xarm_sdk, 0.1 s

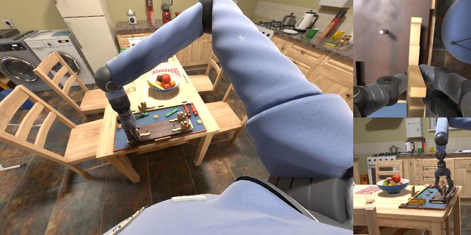R 548 117 85, -5 -1 -100, -100 0 5, 6, tips 0 -15 176, 15 14 178, -15 14 178. Base. Camera 132 -22 671, 63 -16 -76, -25 -97 0
arm.set_servo_cartesian([548.5, 117.4, 85.1, 177.1, -0.3, -89.8])
arm.set_gripper_position(35)
arm.move_thumb(0.0, -14.6, 176.1)
arm.move_index(15.2, 14.0, 177.8)
arm.move_middle(-15.2, 14.0, 177.8)
base.move(0.0, 0.0, 0.0)

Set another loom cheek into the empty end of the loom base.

arm.set_servo_cartesian([548.6, 117.7, 81.1, 176.4, -0.4, -89.5])
arm.set_gripper_position(0)
arm.move_thumb(0.0, 3.8, 167.4)
arm.move_index(15.2, 0.1, 171.8)
arm.move_middle(-15.2, 0.1, 171.8)
